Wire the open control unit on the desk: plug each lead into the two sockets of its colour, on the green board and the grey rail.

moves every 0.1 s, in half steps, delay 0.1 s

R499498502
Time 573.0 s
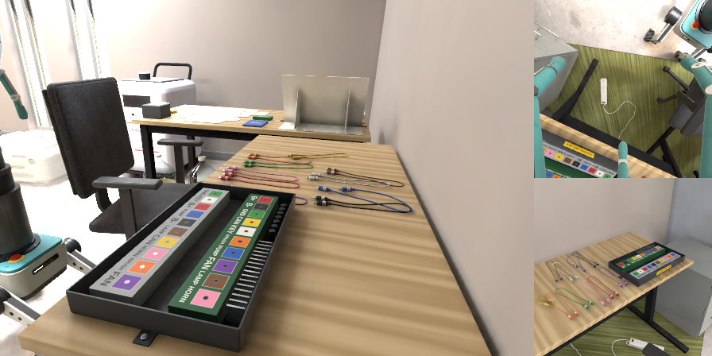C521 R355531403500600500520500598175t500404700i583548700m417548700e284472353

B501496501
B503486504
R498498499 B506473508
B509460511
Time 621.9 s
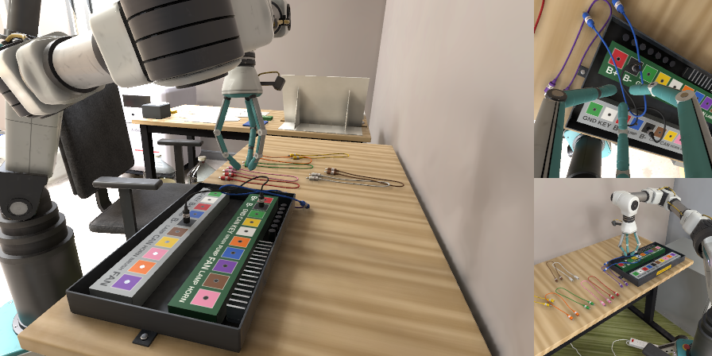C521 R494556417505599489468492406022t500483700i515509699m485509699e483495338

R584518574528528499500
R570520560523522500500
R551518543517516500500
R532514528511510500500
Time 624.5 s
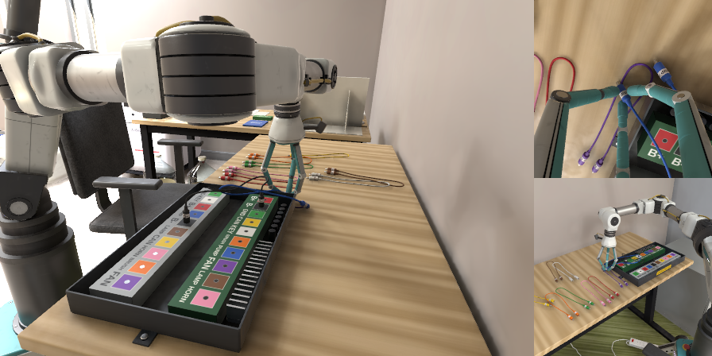C521 R516581434505599511459512409013t500488699i512507700m488507699e487506343

Rt500505498i493496497m506497498
Rt500505499
R501500503
R501496503t500504499m506498498
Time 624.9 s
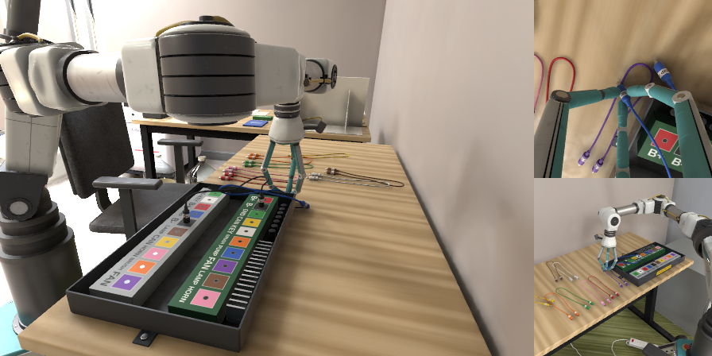C521 R516581434505599511459512409011t500489699i511506699m489506699e487506343

R501488503
R499482502500498500500
R495470502501492503500
R489460502501484509500
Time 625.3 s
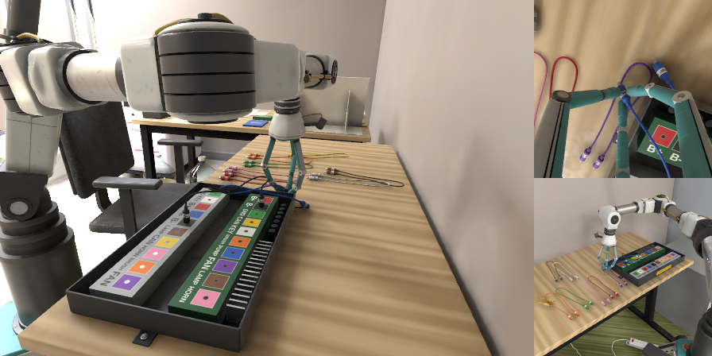C521 R516578434505599511460512409011t500490699i511506699m489506699e487505343

R480452504503468516500
R469450504505452523500
R457460502509436529500i492496497m507499498
R451472502516426533500e498506495
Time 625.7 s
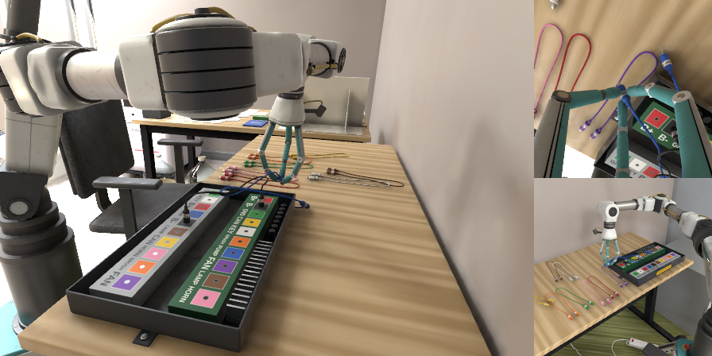C521 R511569434492599513480511403011t500490699i511506699m489506699e487504343

R444486502522422533500
R444494504529422533500
R444502504535424533500
R444506504539426535500
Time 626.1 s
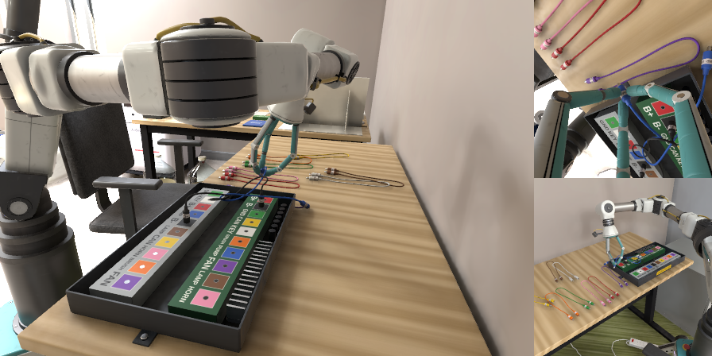C521 R499566434465592516523526406011t500490699i511506699m489507699e488506343

R444508502544430532500i492497497
R444508504550432532500
R444508504555436532500e494538492
R444512504557440531500e496538494
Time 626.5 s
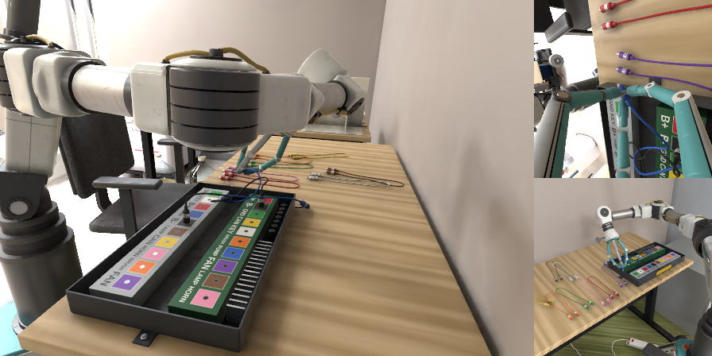C521 R487566435439577519551557435010t500490698i511506699m489507699e488514344

R446516502556448528500
R453518503553458525500t500502500i492498498
R465518505540470518500
R477516505527480514500
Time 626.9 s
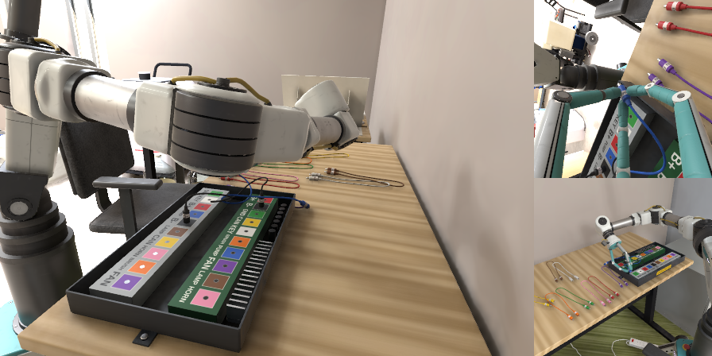C521 R476567435421558521554581476011t500490699i511506699m489507699e488521345

R488520504514490507500i491498497
R495526502t500501499
R499528502
R502528501i493498498m505498499
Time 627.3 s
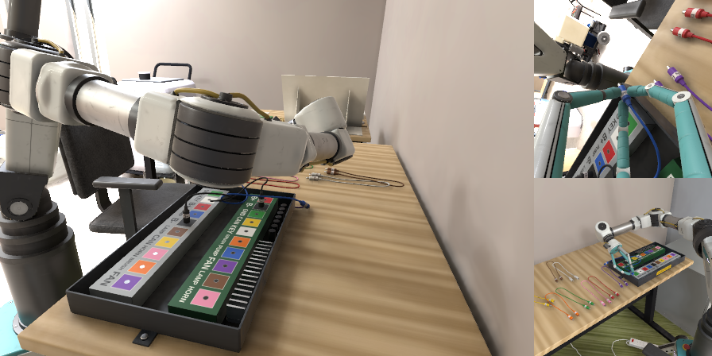C521 R473570435418553521551585487011t500490699i511507699m489507699e488525345

R501526503t500501500i498499499m502499499
R501522503t500500501i501500500m500501500
R501518503t500499501m500501500
R501514503
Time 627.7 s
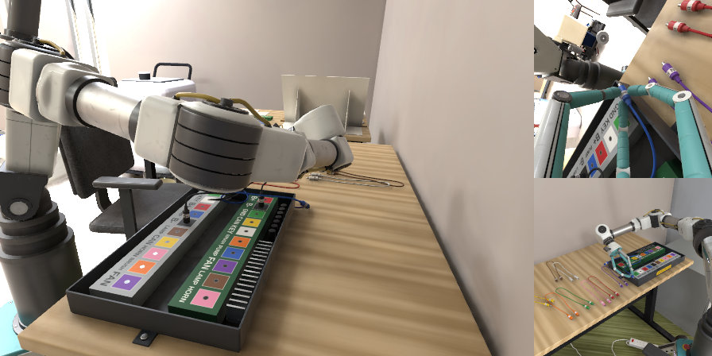C521 R473574435418553521551585487012t500490699i512507699m489507699e488527345

R501510503i499500500
Ri498499500m501499501
Ri496498500m503497501
Ri496498500
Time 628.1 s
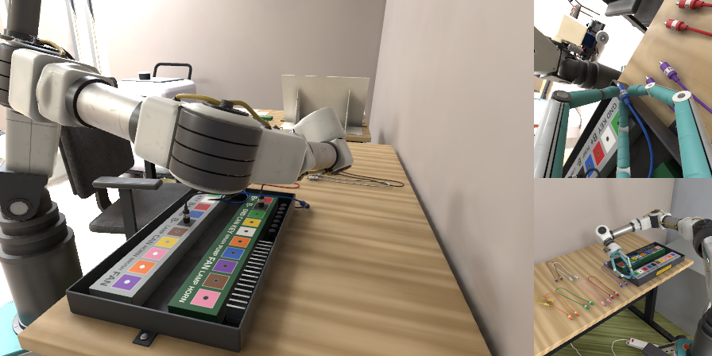C521 R474575435418553521551585487013t500488700i512507700m489507700e488527346

Ri500500499m505497500
Rt500505499i495497498m505497498
Rt500507498i492496497m507496497
Rt500506498i492496498m505497497
Rt500506498m506497497
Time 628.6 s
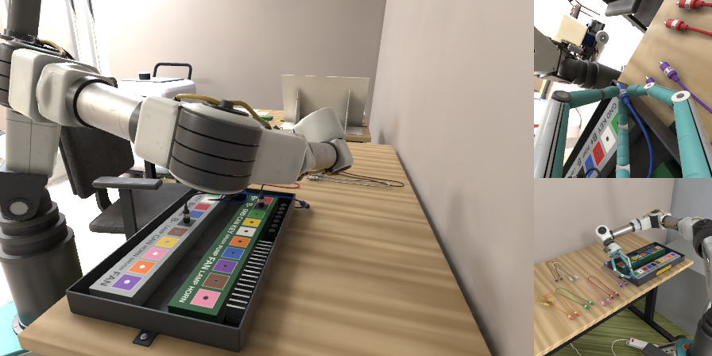C521 R473575435418553521551585487010t500488700i511506699m491505700e488527346

hold
Rt500506498i493496497
hold
hold
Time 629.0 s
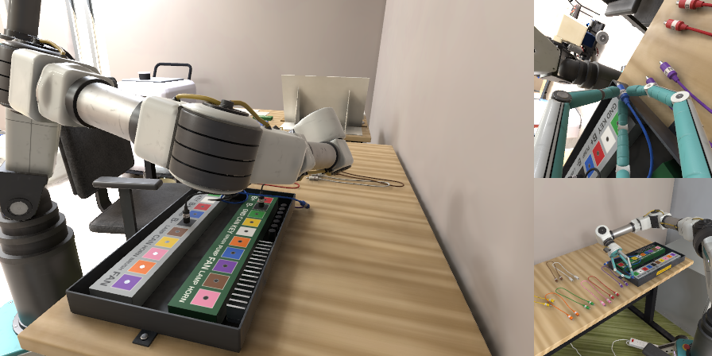C521 R473575435418553521551585487010t500488700i511506700m491505700e488527346

R502494501t500511496i487493495m512493495
R500480500498500499500t500517493i480488491m519489491
R499454496493502495500t500518493i478486490m522488490e494468481
R496430488482506490500
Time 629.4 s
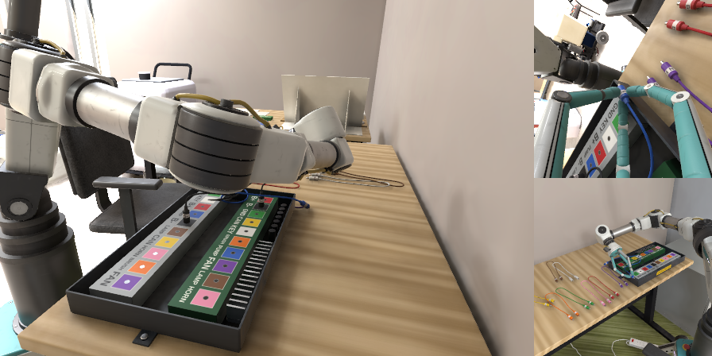C521 R473573435418553521551585487008t500490699i510506699m491505699e488527345

R491404476469510479500i477486489
R485394463454516469500
R481400451440524458500
R477416443433532449500
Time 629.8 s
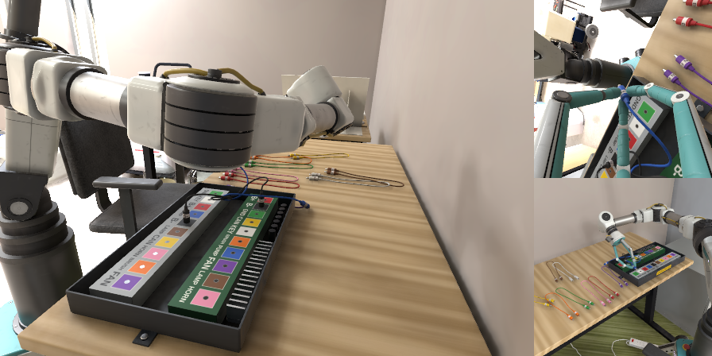C521 R473559430426565515559575470008t500491698i510506699m492505699e487517341

R475444438432540440500e477428469
R474470436432546434500e479434476
R472488435436550429500e481444481
R472500435441552426500e488454492
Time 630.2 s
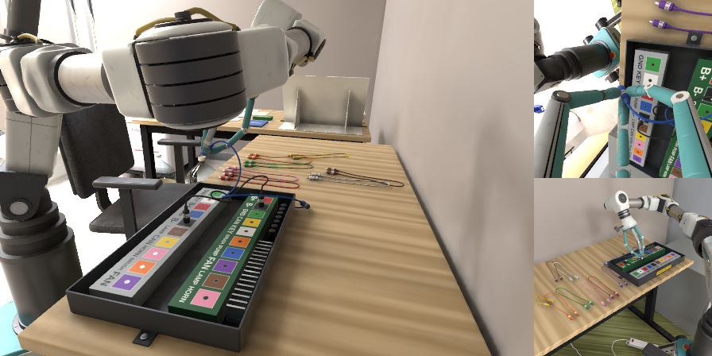C521 R470548418455589496567530432008t500491698i510506699m492505699e484504338

R473516438451550428500e490458499
R476534441460544433500e490456499
R482556449470536445500e489462496
R484570461479526457500e494478498
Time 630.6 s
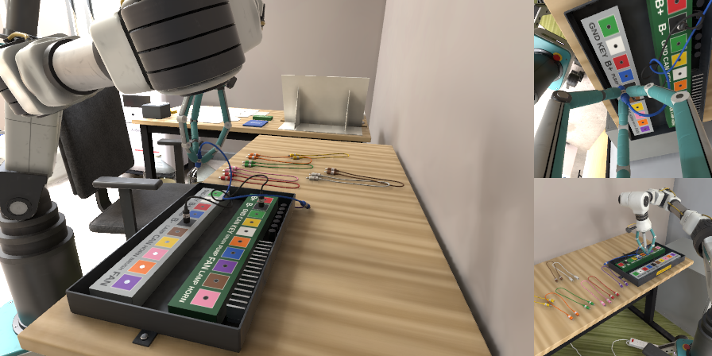C521 R467551404494596473544478413008t500491698i510506699m492505699e483495338

R490574475488516473500e498498495
R494570487494508487500e499512496
R499554496498504495500
R500536500
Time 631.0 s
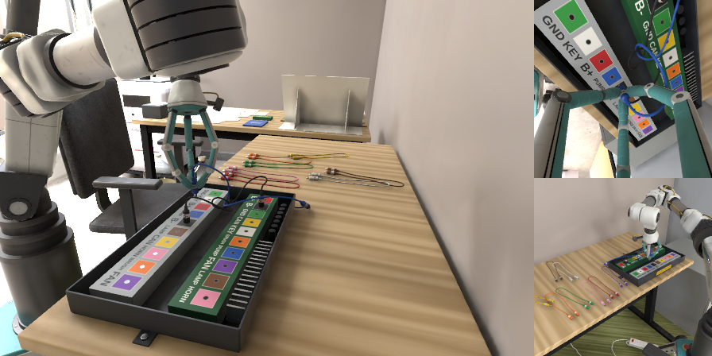C521 R466563398510593464526462411008t500491698i510506699m492505699e483493340

R499518502
hold
hold
hold
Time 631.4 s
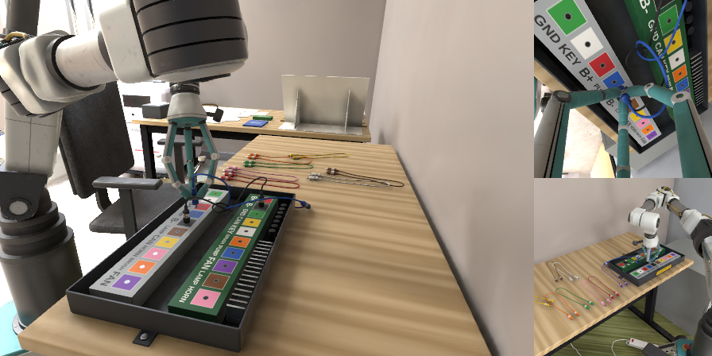C521 R466567397511592463526462411008t500491698i510506699m492505699e484495340

hold
R501512504500502506500t501515495i476486489m521488490
R500522506499504510500
R500526506499504510500
R501522504498502506500
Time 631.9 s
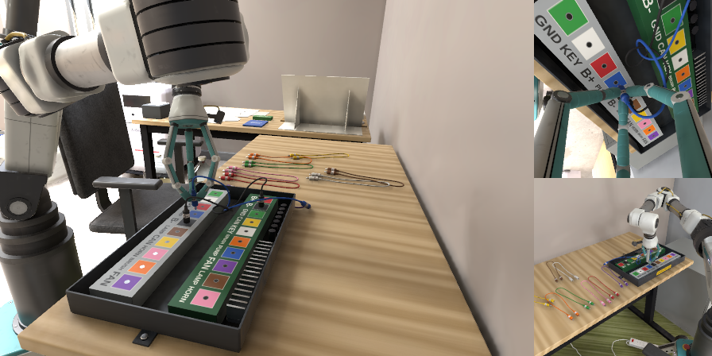C521 R466569398508593463526463411008t500490699i510506699m492505699e484496340

R499516502
R500510500
R502508501
R505506504
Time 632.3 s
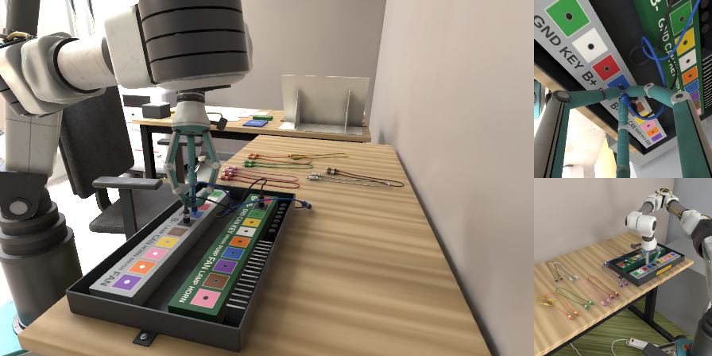C521 R465571398505593462526462411008t500490699i510506699m492505699e485497341

R504506508
R501506509
R497506508
R495506502
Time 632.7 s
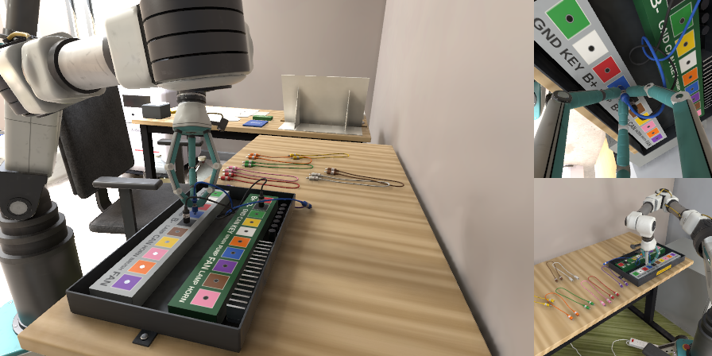C521 R466572398505593462526462411007t500490699i510506699m492505699e485497341

R496506499
R501506496
R503508499
R503510503
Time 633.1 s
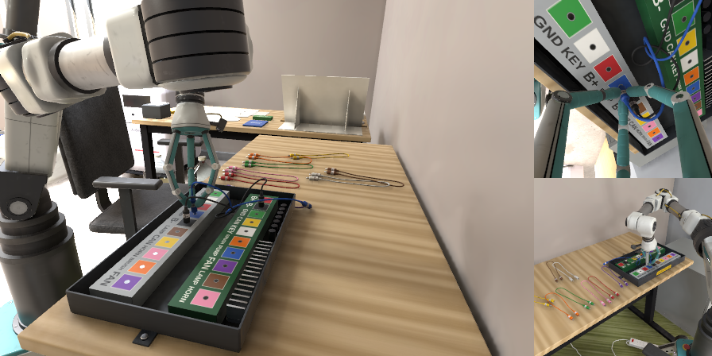C521 R465572398505593462526462411007t500491699i510506699m492505699e485497341

hold
R502508505
hold
hold
